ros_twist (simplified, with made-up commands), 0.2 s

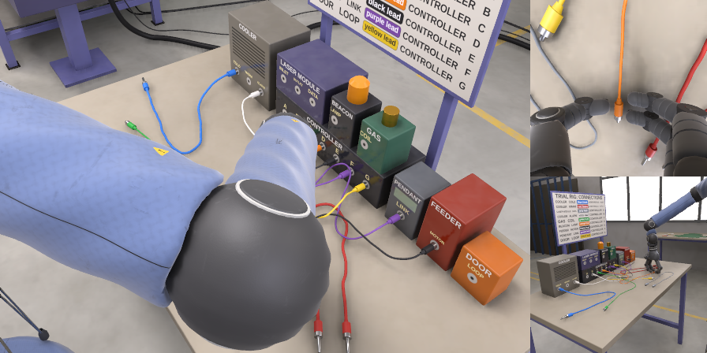R 525 -553 7, -5 -7 -100, 79 -62 1, 24, tips 0 -24 159, 15 22 160, -15 22 160. Base. Camera 93 -925 874, 53 47 -70, 66 -75 0

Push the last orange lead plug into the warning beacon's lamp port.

twist: {linear: {x: 0.000, y: 0.000, z: 0.000}, angular: {x: 0.00, y: 0.00, z: 0.00}}
gripper: {position: 0.015}
thumb: {thumb_x: 0.000, thumb_y: 0.025, thumb_z: 0.002}
index: {index_x: 0.000, index_y: -0.028, index_z: 0.002}
middle: {middle_x: 0.000, middle_y: -0.020, middle_z: 0.005}
cmd_vel: {linear: {x: 0.000, y: 0.000}, angular: {z: 0.00}}
